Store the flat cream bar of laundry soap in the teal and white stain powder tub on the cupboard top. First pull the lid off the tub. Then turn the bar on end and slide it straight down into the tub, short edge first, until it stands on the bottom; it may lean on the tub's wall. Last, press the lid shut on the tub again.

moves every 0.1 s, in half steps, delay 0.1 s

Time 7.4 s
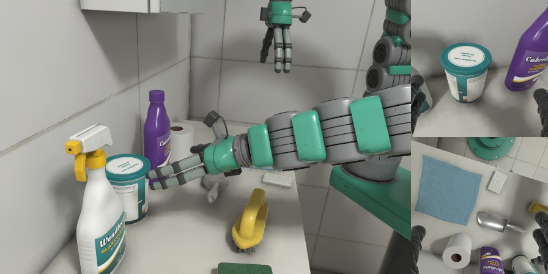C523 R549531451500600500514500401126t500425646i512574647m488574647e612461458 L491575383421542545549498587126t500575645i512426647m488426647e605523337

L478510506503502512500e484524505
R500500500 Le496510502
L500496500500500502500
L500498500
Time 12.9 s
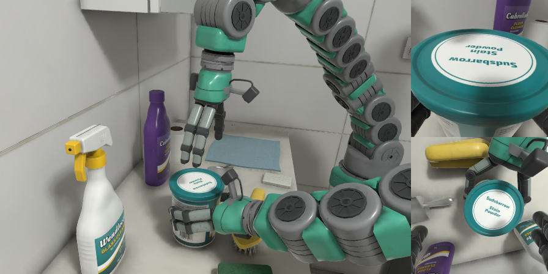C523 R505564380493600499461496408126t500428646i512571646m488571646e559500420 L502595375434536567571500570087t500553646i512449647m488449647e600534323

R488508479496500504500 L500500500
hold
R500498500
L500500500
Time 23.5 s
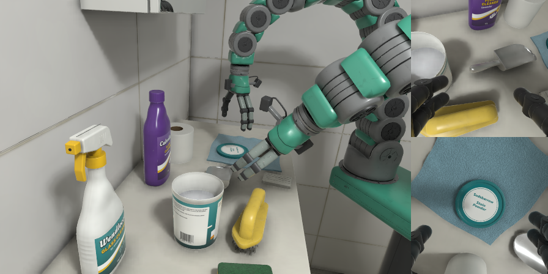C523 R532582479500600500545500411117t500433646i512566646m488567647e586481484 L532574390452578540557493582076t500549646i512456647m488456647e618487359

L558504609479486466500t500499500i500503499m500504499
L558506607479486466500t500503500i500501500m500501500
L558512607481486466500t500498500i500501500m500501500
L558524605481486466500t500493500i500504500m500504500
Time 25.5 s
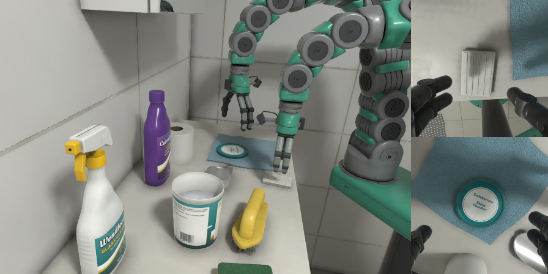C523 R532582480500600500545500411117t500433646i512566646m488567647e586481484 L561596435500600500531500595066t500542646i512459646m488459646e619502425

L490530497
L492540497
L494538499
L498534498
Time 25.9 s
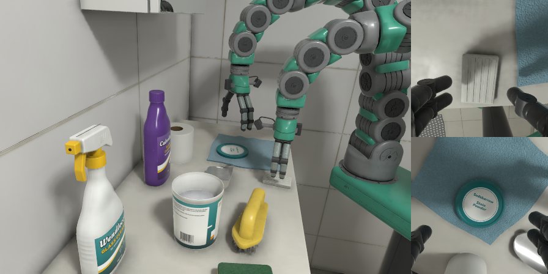C523 R532582479500600500545500411117t500433646i512566646m488567647e586481484 L560600434501600500531500595066t500542646i512459646m488459646e616505425

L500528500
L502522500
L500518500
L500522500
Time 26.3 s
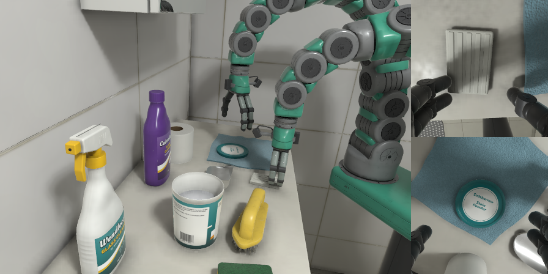C523 R532582479500600500545500411117t500433646i512566646m488567647e586481484 L560607434500600499531500595066t500542646i512459646m488459646e615508426

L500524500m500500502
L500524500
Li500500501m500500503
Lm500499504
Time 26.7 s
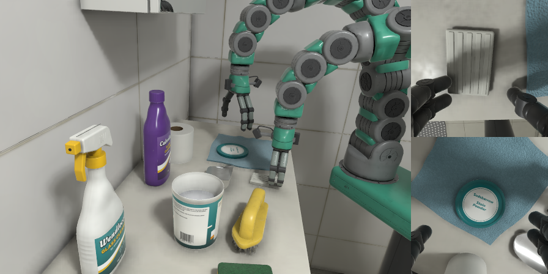C523 R532582480500600500545500411117t500433646i512566646m488567647e586481484 L560607434499600497531503595066t500542646i512459646m488459644e616509428

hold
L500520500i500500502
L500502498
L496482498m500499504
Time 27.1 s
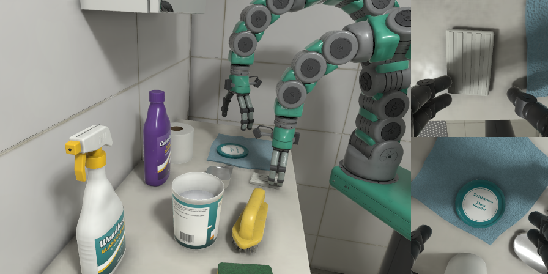C523 R532582480500600500545500411117t500433646i512566646m488567647e586481484 L560607434499600496531504595066t500542646i512459646m488459645e616509428

L480472496m500499503
L466470497i500500499m500501500
L457480496m500501498
L460486498
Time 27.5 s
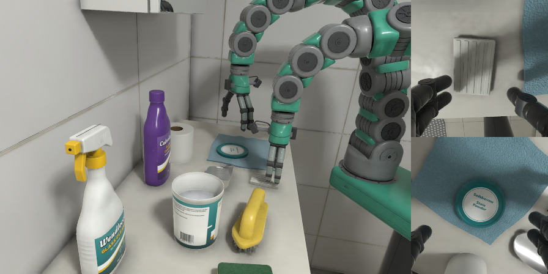C523 R532582479500600500545500411117t500433646i512566646m488567647e586481484 L556602434501600499531501595066t500542646i512459648m488458649e612507424

L476492496
hold
hold
hold
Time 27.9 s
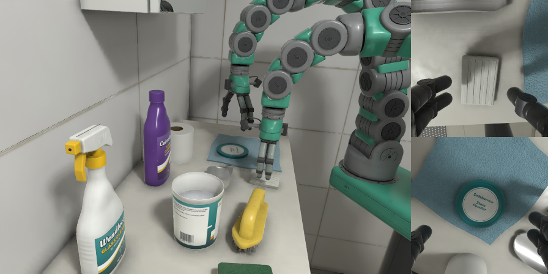C523 R532582480500600500545500411117t500433646i512566646m488567647e586481484 L550600433500600500531500595066t500542646i512459647m488459647e607507421

L500516500500502500500
L500530498500504500500
L500532498
L500526500
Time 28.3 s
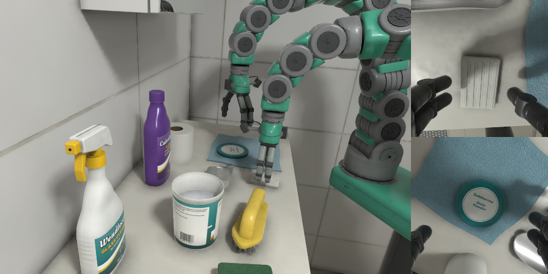C523 R532582479500600500545500411117t500433646i512566646m488567647e586481484 L551604433501600500532500595066t500542646i512459647m488459647e607508421

L500520500
L500518500
L500516500
L500514500
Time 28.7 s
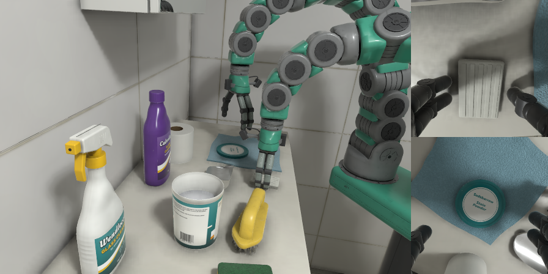C523 R532582479500600500545500411117t500433646i512566646m488567647e586481484 L550608433500600500533500595066t500542646i512459647m488459647e606511422

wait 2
Lt500497500i500503500m500503500
Lt500495500i500505500m500505500
hold
Lt500495500i500505500m500505500
Lt500495500i500505500m500505500
Lt500495500
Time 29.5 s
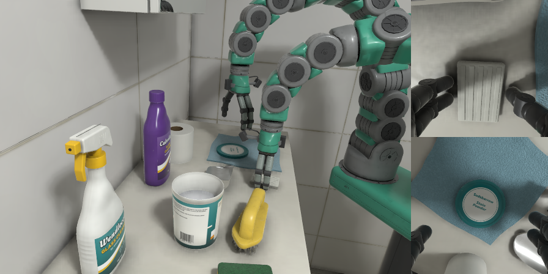C523 R532582480500600500545500411117t500433646i512566646m488567647e586481484 L550609433500600500533500595060t500539646i512462646m488462646e606511422

Lt500495500i500505501m500505501
Lt500495500
Lt500495500i500505500m500505500
Lt500495500i500505500m500505500
Lt500495500i500505500m500505500
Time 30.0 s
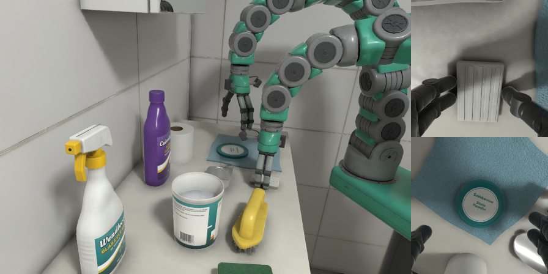C523 R532582479500600500545500411117t500433646i512566646m488567647e586481484 L550609433500600499533501595053t500535646i512465647m488465647e606511422

Lt500499500i500499500m500501500
Lt500495499i500503500m500503500
Lt500491498i500507499m500506499
Lt500488497i500509498m500509498
hold
Lt500489498i500510499m500510499
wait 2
Rt500505500i500494500m500494500 L502496500
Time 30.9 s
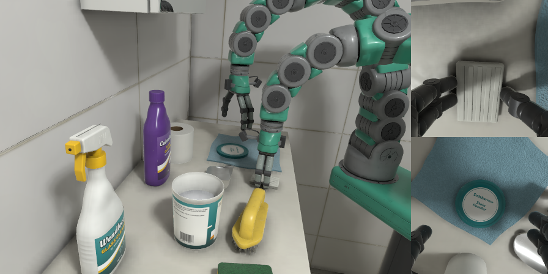C523 R532582479500600500545500411117t500433646i512566646m488567647e586481484 L550609433500600500533500595049t500533645i512466646m488466646e606511422

Rt500511500i500488500m500489500 L502482498502500502500
Rt500511500i500487500m500488500 L499462494509504509500
Rt500508500i500487500m500488500 L497446488516508517500
Rt500505500i500487500m500488500 L492430483521512526500
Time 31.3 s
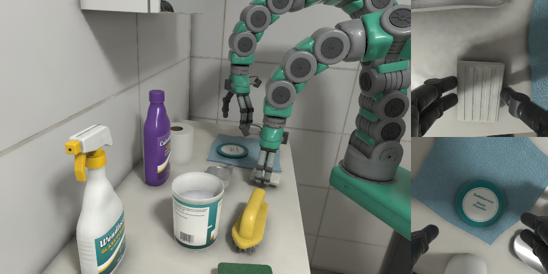C523 R532582480500600500545500411096t500443646i512555646m488556647e586481485 L550604432496600504534498594049t500533645i512467647m488467647e608508422

Rt500505500i500487500m500488500 L488422479525514534500
Rt500506500i500487500m500488500 L485428473530516539500
Rt500507500i500488500m500488500 L485440469530516543500e548444415
Rt500509500i500488500m500488500 L485458469528514542500e535462406
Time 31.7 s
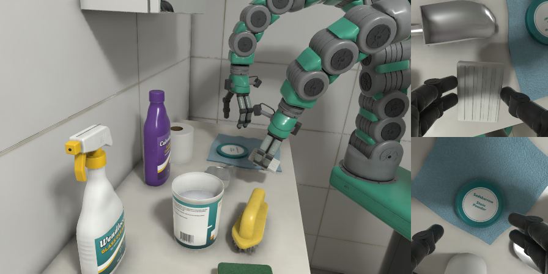C523 R532582479500600500545500411075t500449646i512540646m488542647e586481485 L547589428473593525546489588049t500533645i512467647m488467647e619494411

Rt500509500i500488500m500488500 L485466469526514540500e520476392
R501494492t500509500i500488500m500488500 L485476473525512534500e505488379
R500486478500498500500t500509500i500490500m500488500 L486482475521510530500e496502376
R499480470t500512500i500495500m500495500 L486484477519510528500e494516372
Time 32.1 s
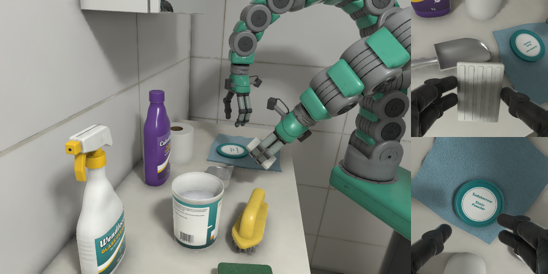C523 R532582478500600500545500411052t500459646i512527646m488529647e586481484 L544583422454576546557486581049t500533645i512467647m488467647e624488388

R499476464500496500500t500512500i500497500m500495500 L490486479519512526500e493532366
R500472458t500512500 L490486479518510524500e493548364
R501468450500496500500t500503499i500496499m500496499 L488486479519510526500e496562368
R503464447t500502500i500499500m500499500 L488486479521510526500e496574376
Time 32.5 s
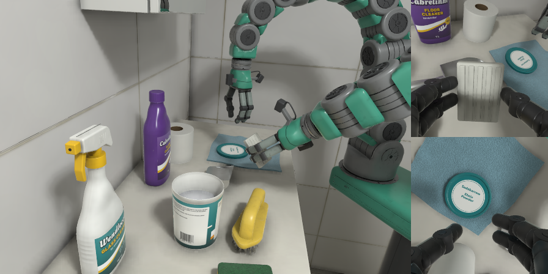C523 R531576470500600500547500412033t500472646i512523646m488523647e588478479 L541579418445559559565487574049t500533645i512467647m488467647e622494360

R502454432500494500500t500502500 L486486475523512530500e497592378
R498442414500494500500t500511498i500495499m500494499 L483484471527516536500e495608382
R499434402500492500500t500503500i500501500m500500501 L481482468530516537500e492610396
R503432399500492498500t500501500m500501500 L481480470528514538500e490598419
